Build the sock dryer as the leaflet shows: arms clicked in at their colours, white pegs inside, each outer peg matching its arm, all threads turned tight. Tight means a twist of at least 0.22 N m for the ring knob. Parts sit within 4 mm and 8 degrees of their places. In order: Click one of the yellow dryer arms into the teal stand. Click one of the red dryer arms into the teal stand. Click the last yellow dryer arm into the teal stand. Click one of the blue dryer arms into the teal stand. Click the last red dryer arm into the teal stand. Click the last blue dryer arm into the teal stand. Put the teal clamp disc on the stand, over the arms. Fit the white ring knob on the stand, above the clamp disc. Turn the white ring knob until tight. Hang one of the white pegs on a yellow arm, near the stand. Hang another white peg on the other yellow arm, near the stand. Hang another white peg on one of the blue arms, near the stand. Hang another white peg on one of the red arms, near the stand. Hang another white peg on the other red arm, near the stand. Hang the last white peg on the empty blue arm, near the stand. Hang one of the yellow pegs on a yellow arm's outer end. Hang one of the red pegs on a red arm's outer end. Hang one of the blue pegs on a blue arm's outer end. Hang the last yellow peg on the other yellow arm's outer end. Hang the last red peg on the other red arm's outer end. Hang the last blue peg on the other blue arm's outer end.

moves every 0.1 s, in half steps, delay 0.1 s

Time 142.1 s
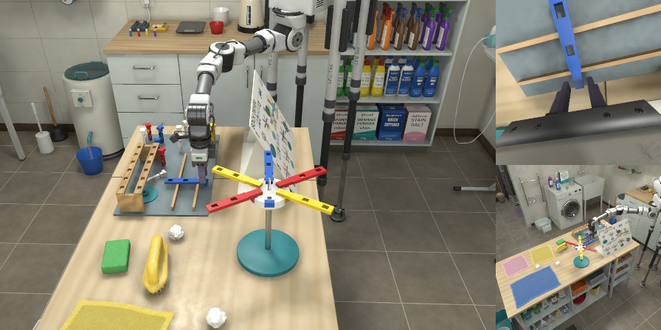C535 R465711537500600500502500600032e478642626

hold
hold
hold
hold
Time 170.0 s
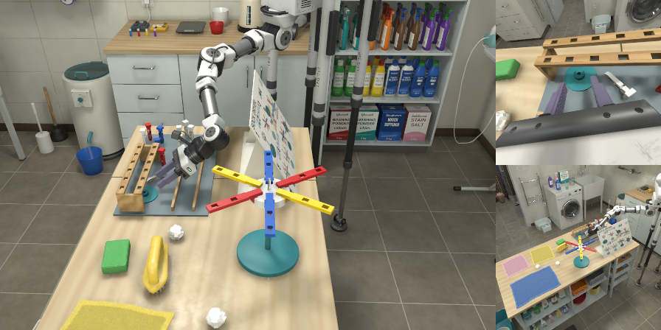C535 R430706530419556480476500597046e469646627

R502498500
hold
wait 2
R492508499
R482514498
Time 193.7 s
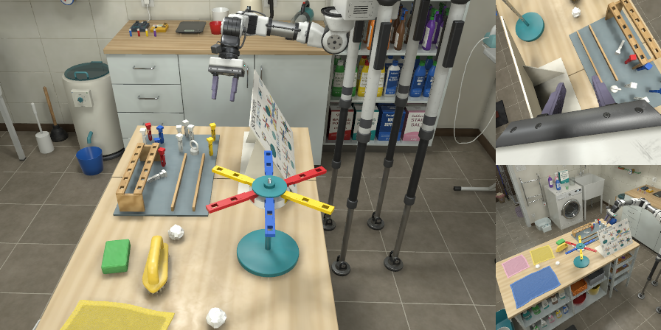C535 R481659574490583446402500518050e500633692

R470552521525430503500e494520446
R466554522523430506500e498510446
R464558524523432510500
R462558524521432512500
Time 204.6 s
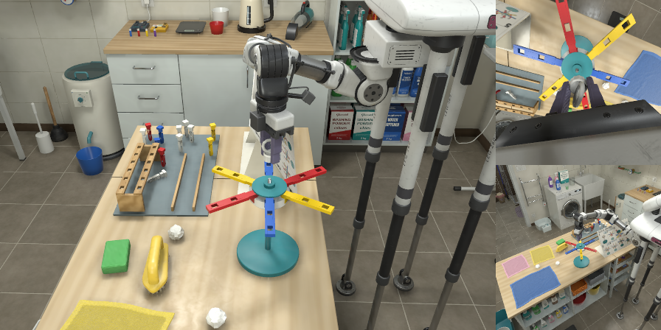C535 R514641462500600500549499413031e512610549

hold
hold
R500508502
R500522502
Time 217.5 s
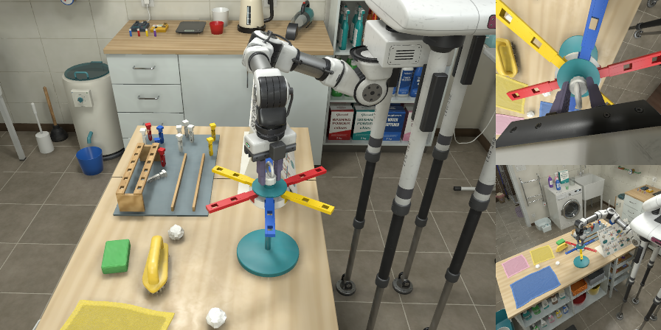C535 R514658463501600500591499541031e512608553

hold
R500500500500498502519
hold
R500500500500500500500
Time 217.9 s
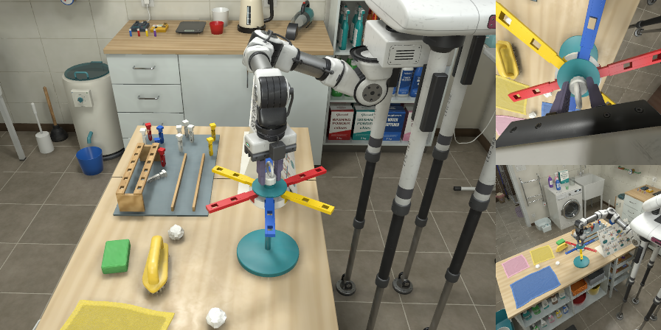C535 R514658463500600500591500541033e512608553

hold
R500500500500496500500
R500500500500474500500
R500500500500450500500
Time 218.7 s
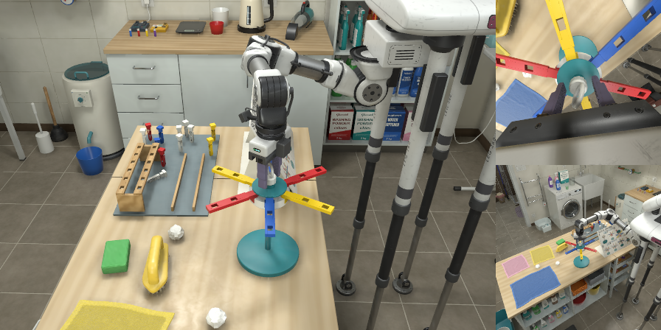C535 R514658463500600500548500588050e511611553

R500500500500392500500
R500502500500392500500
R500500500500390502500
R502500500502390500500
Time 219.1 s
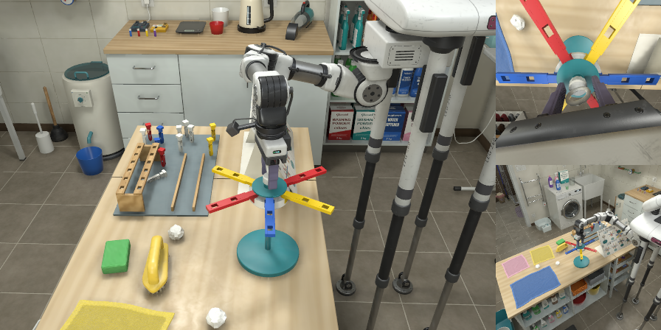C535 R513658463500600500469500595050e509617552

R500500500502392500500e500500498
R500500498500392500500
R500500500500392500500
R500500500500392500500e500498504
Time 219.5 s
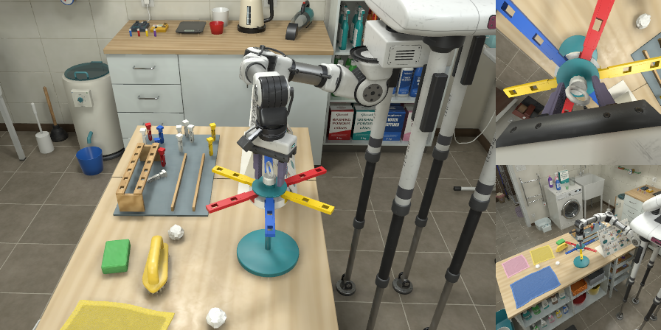C535 R514658463500600500409500542050e509619551

R500502500500392500500e503486506
R500500500500392500500
R500500500500390500500
R500500500500390500500e502494500
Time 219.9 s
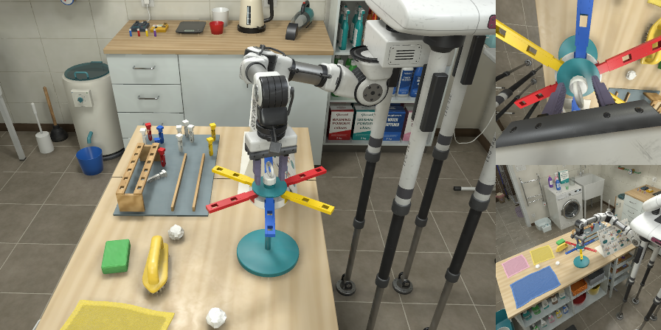C535 R514658463500600500404500472050e509618552

R500500500502392500500
R500498500502392500500
R500500500500392500500e498508498
R500502500500392500500e502490504
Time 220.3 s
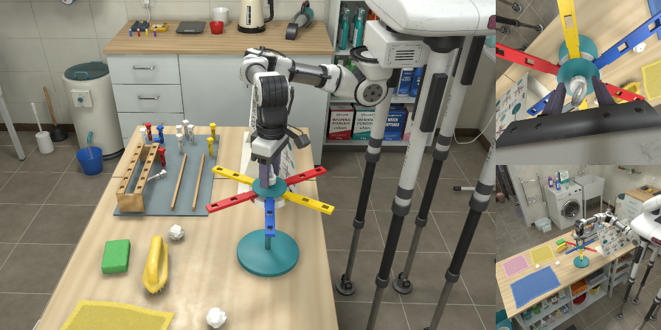C535 R514658463500600500464500407050e509619551

R500500500500392500500
R500498500500392500500
R500500500502390500500e500498500
R500502500502390500500e502488504
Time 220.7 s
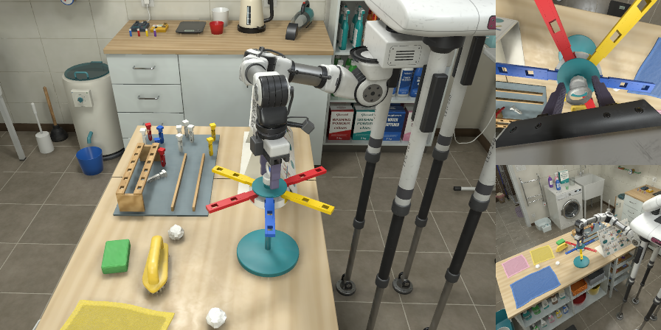C535 R514658463500600500543500410050e508620552

R500500500500392500500
R500500500500396500500
R500500500500412500500
R500500500500434500500
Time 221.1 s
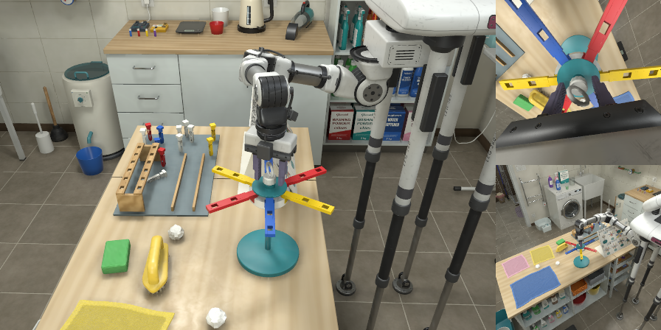C535 R514658463500600500594500467050e508620551

R500500500500464500500
hold
hold
R500500500500500500460
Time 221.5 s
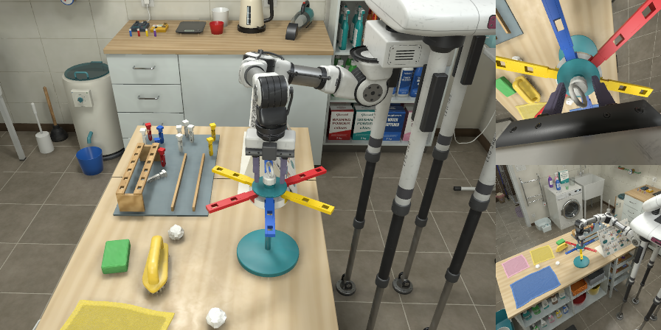C535 R514658463500600500599499489050e508622551

R500500500500500500460
R500500500500500500460
hold
R500500500500500500460
hold
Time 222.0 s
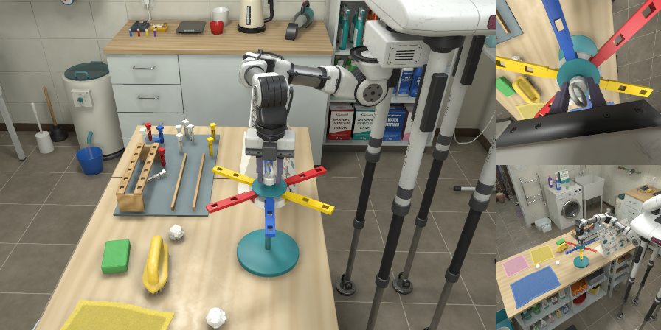C535 R514658463500600500599499490031e508622551

R500500500500504500500
R500500500500526500500
R500500500500554500500
R500500500500584500500
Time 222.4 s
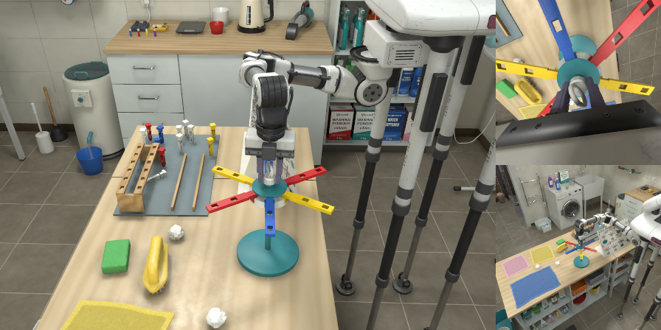C535 R514658463500600500598499482031e508621551

R500500500500606500500
R500500500500616500500
R500500500500618500500
R500500500500616500500
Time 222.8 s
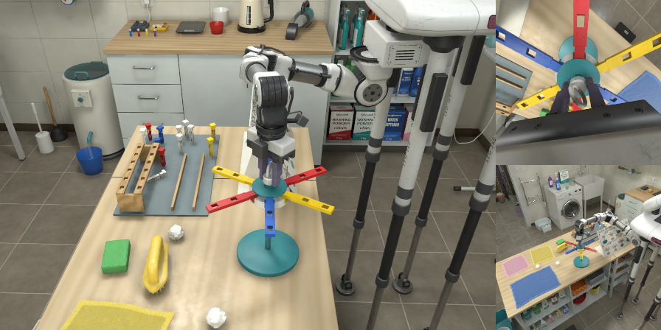C535 R514658463500600500561500420031e509618552

R500500500500616500500
R500500500500618500500
R500500500498618500500
R500500500498616500500
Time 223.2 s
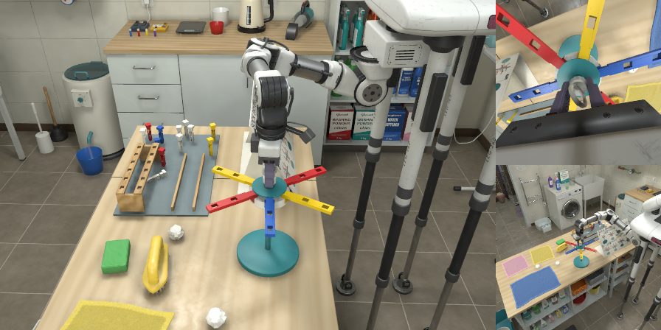C535 R514658463500600500477500403031e511612553

R500500500500616500500e504490502
R500500500500618500500
R500500500498618502500e498504502
R500500502498616502500
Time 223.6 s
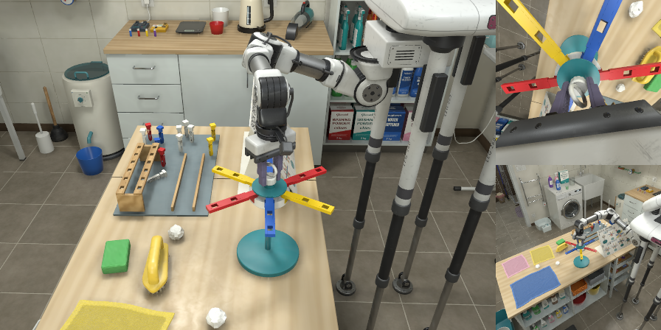C535 R514658463500600500411501455031e512609553

R500500502498616500500e500498502
R500500502500618500500e498506500
R500500502500618500500
R500500502500616500500e498504500
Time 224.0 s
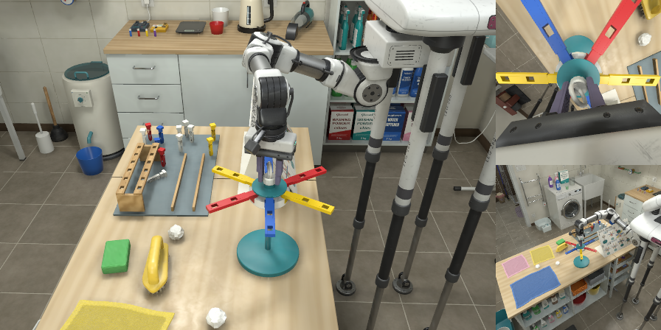C535 R514658463500600500408500540031e512609553

R500500502500616500500e498504500
R500500500500618500500e500500500
R500500502500618500500e498504500
R500500500500616500500
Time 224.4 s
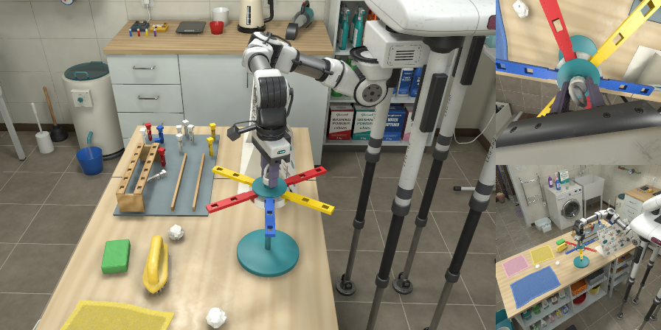C535 R514658463500600500473500596031e512609553

R500500500500616500500e498504500
R500500500500618502500
R500500500500614502500e506486503
R500500500498596500500
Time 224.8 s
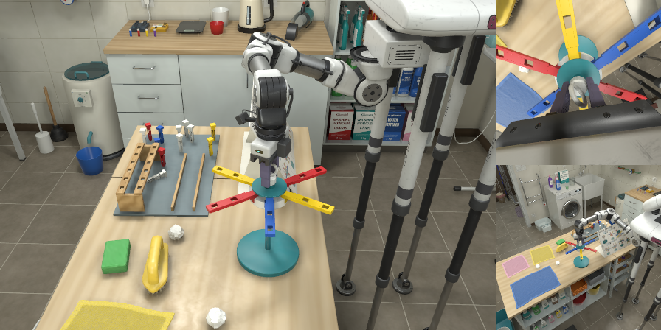C535 R514659463500600500557500583031e512609553

R500500500498570500500
R500500500500538500500
R500500500500514502500
hold
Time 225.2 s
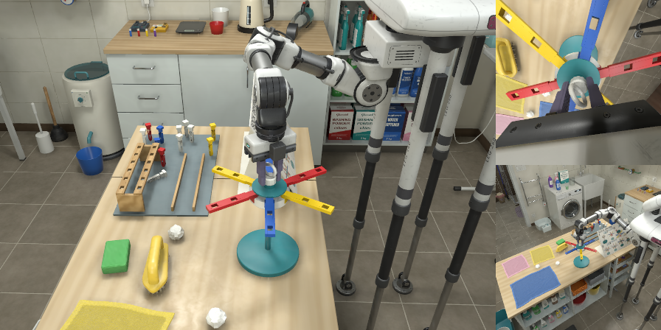C535 R514659463501600500591499542031e513606554

hold
R500500500500500500519
hold
hold
hold
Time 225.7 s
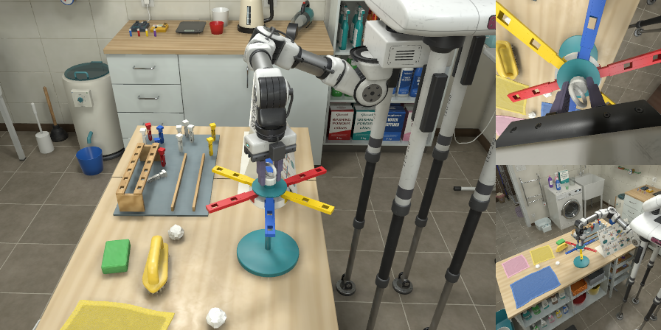C535 R514659463501600500591499541031e513605554

hold
hold
R500500500500496502500
R500500500500474500500
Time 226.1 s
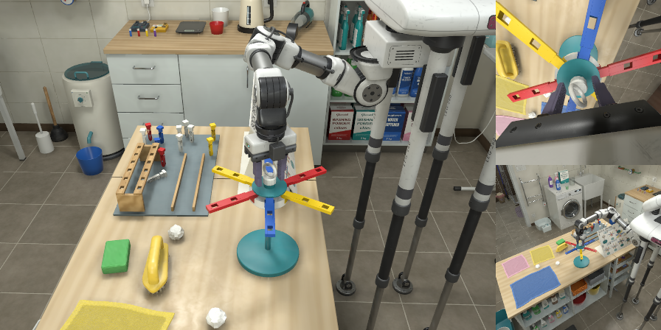C535 R514659463501600500591499541050e513605554

R500500500500448500500
R500500500500420500500
R500500500500400500500
R500500500500392500500
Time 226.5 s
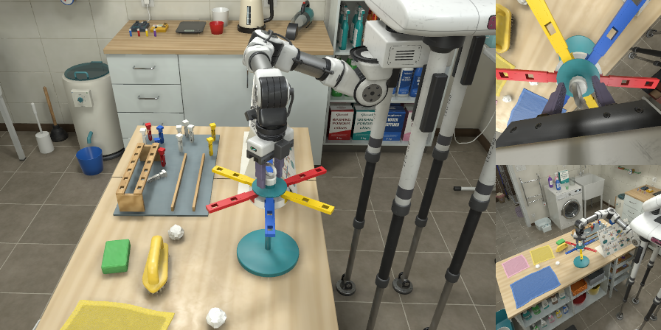C535 R514659463500600500563500578050e512608553

R500500500500390500500
R500500500500390500500e489530495
R500500500500390500500
R500500500502390502500
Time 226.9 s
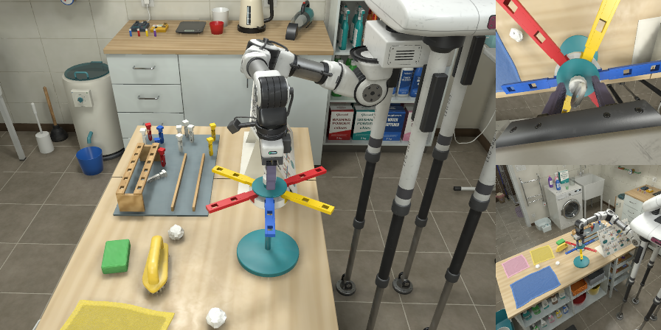C535 R514658463500600500486500599050e510614553

R500500500502390502500
R500500500500390500500
R500502500500390498500
R500500500500390500500e500498500
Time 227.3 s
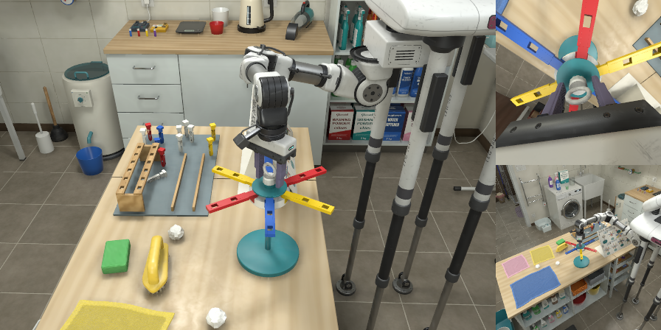C535 R514659463500600500417500557050e509618552

R500500498500390500500
R500500500500390500500
R500500500500390500500e502494502
R500500500502390500500
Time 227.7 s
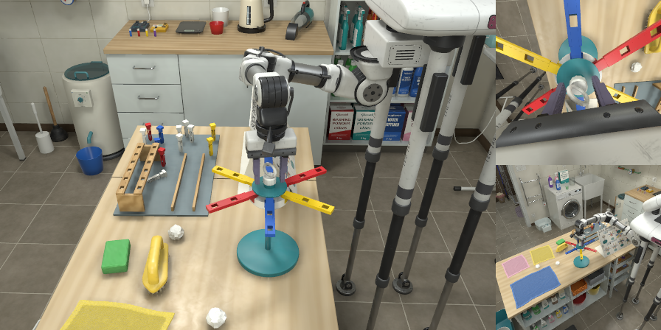C535 R514659463500600500403500477050e508620551

R500498500502390500500
R500500500500390500500e498506498
R500502500500392500500e503488506
R500500500500410500500
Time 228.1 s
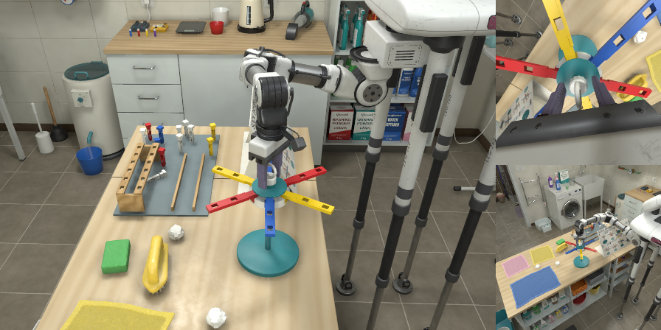C535 R514658463500600500451500413050e509620551

R500500500500434500500
R500500500500464500500
R500500500500488500500
hold
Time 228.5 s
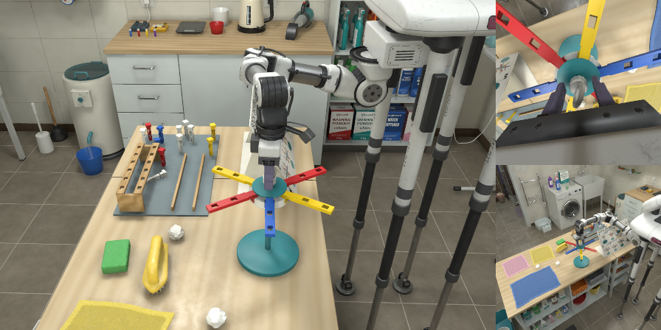C535 R514658463500600500490500401050e509619552

hold
R500502500500500500460
R500502500500500500460
R500500500500500500460
R500500500500500500460
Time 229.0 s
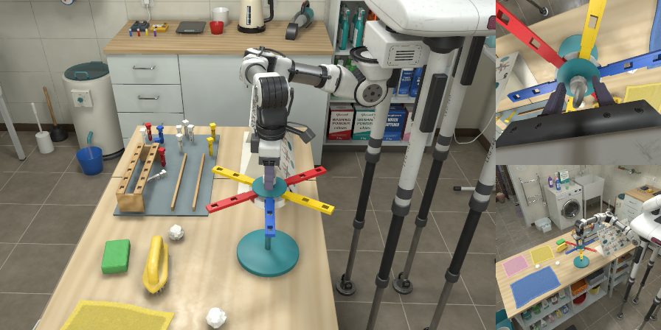C535 R514659463500600500490500401044e509619552

R500500500500500500468
hold
R500500500500514500500
R500500500500538500500
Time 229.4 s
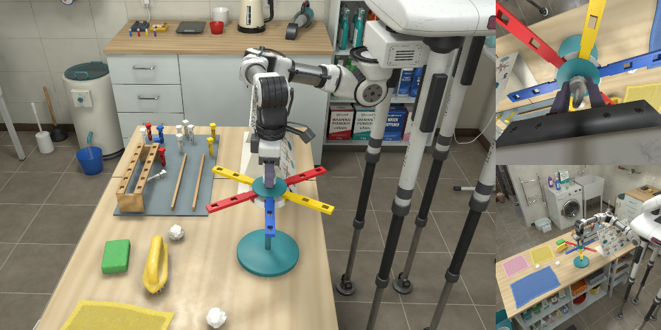C535 R514659463500600500490500401031e509619552

R500500500500566500500
R500500500500592500500
R500500500500606500500
R500500500500610500500
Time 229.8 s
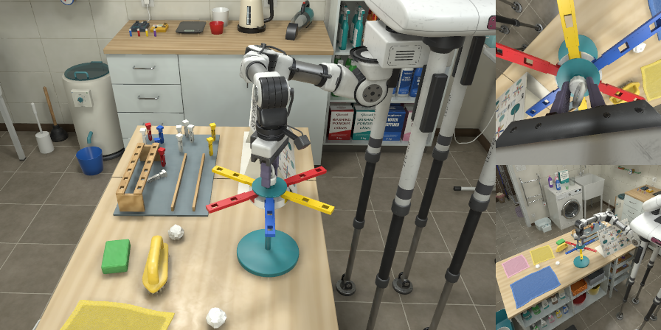C535 R514659463500600500446500416031e509617552

R500500500498610500500
R500500500498610500500
R500500500498610500500
R500500500498610500500e506480503
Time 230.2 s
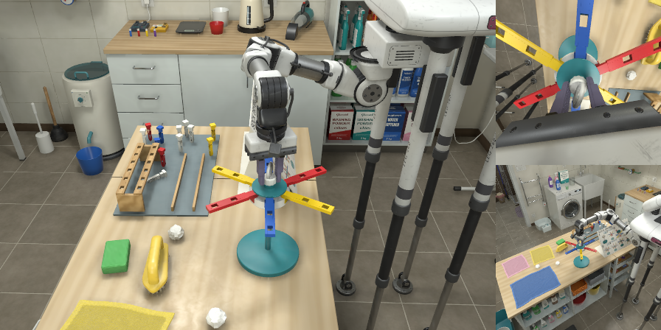C535 R514659463500600500402500482031e511611553

R500500500500610500500e500496502
R500500500500610500500e502494500
R500500500498610500500e498506500
R500500500498612502500e498504500
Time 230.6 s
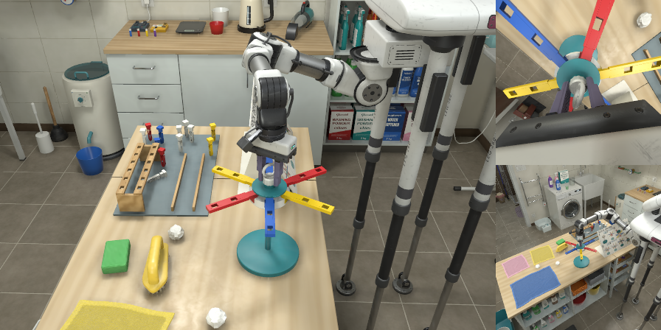C535 R514659463500600500420500560031e512609553

R500500500500612500500e500500500
R500500500500610500500e500502500
R500500500500610500500
R500500500498610500500e498502502
